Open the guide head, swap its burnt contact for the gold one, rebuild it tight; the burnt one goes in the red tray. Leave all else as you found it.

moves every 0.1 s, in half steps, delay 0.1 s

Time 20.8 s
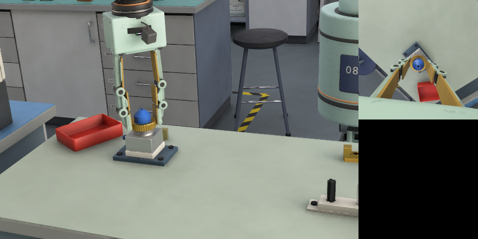C522 R473624571500600500414500449059e539457625

R500500498500418500500
R500500498500416500500
R500500498500416500500
R500500498500418500500
R500500498500418500500
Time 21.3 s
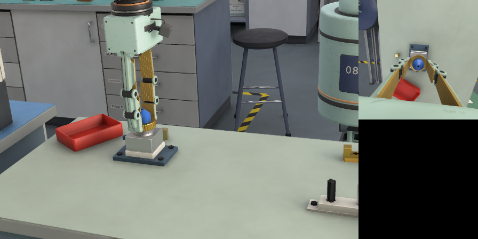C522 R473623571500600500467500406059e539457625

R500500500500416500500
R500500500500416500500
R500500498500426500512
R500500498500458500500
hold
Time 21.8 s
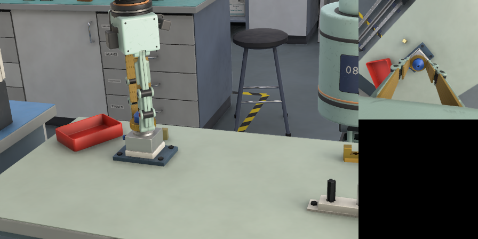C522 R473623571500600500544500410065e539457625

hold
R500500502500512500500
R500500500500542500500
R500500500500570500500
R500500500500582500500
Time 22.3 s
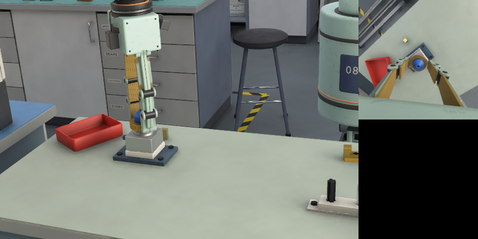C522 R473623571500600500533500406071e539457625

R500500500500584500500
R500498500500584500500
R500500500500584500500
R500500500500582500500
R500500500500582500500
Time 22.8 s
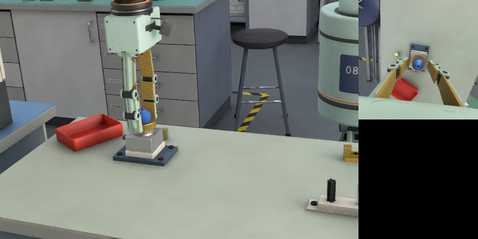C522 R473623571500600500452500413071e539457625

R500500500500584500500
R500500500500584500500
R500500500500582498500
R500500500500582498500
R500500500502582500500
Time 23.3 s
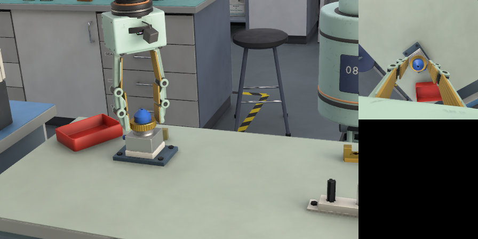C522 R473623571500600500407500464071e539457625

R500500500502584500500
R500500500500584500500
R500500500500584500500
R502500500500582500500
R500500500500582500500
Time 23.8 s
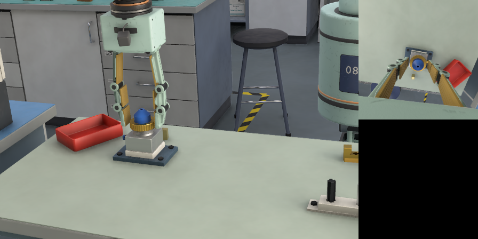C522 R473623571500600500408500539071e539457625

R500500500500584500500
R500500500500584500500
R500500500500582500500
R500500500500582500500
R500500500500582500500
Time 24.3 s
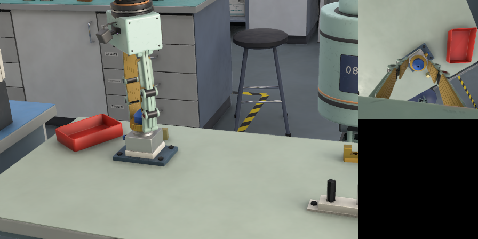C522 R473623571500600500461500592071e539457625

R500500500500584500500
R500500500500584500500
R500500500500582500500
R500500500500582500500
R500500500500584500500
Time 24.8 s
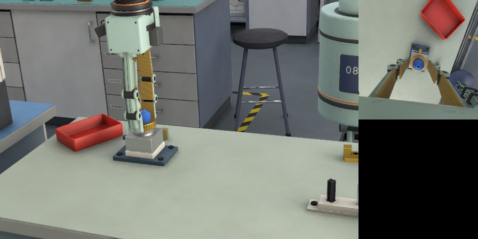C522 R473623571500600500537500593071e539457625

R500500500500584500500
R500500500500582500500
R500500500500582500500
R500500500500584500500
R500500500500584500500
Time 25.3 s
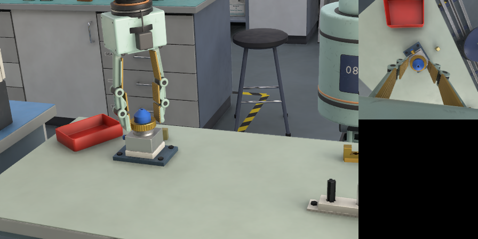C522 R473623571500600500591500541071e539457625

R500500500500582500500
R500500500500582500500
R500500500500582500500
R500500500500584500500
R500500500500568500500
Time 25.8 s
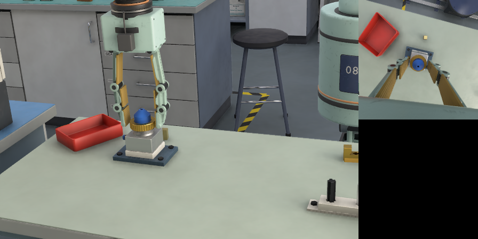C522 R473623571500600500594500466071e539457625

R500500500500534500500
R500500500500508500500
R500500500500500500500
R500500500500500500476
hold
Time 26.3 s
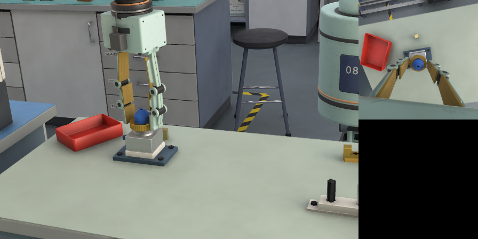C522 R473623571500600500579500438071e539457625

hold
hold
hold
hold
hold
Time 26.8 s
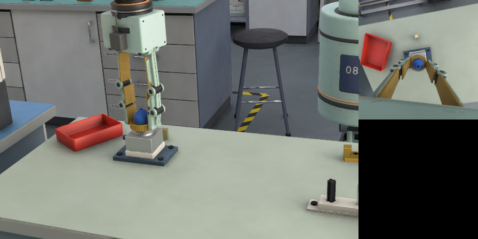C522 R473623571500600500579500438059e539457625

hold
R500500500500464500500
R500500500500430500500
R500500500500418500500
R500500500500418500500
R500500500500416500500
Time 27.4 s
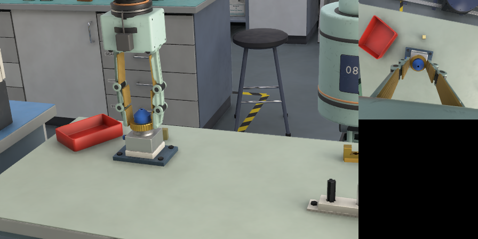C522 R473623571500600500597500474059e539457625

R500500500500416500500
R500500500500418500500
R500500500500418500500
R500500500500416500500
R500500500500416500500
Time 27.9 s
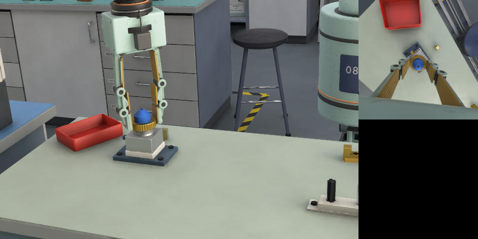C522 R473623571500600500583500555059e539457625

R500500500500418500500
R500500500500418500500
R500500500500416500500
R500500500500416500500
R500500500500418500500
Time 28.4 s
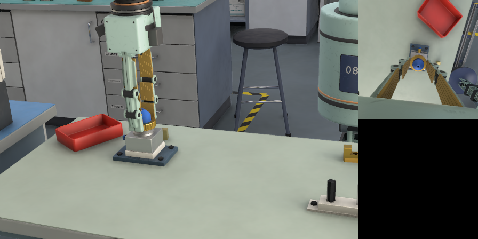C522 R473623571500600500521500598059e539457625

R500500500500418500500
R500500500500416500500
R500500500500416500500
R500500500500418500500
R500500500500418500500
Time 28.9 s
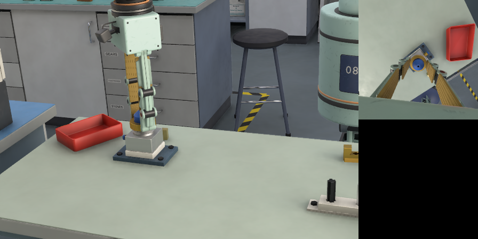C522 R473623571500600500447500585059e539457625

R500500500500416500500
R500500500500416500500
R500500500500418500500
R500500500500418500500
R500500500500416498500
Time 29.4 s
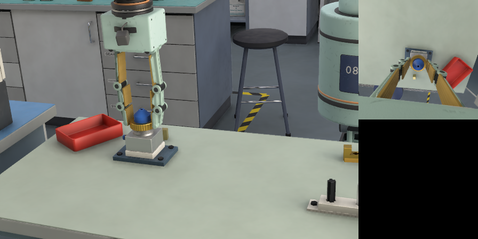C522 R473623571500600500403500524059e539457625

R500500500500416498500
R500500498500416500500
R500500498500418500500
R500500500500418498500
R500500500500418500500
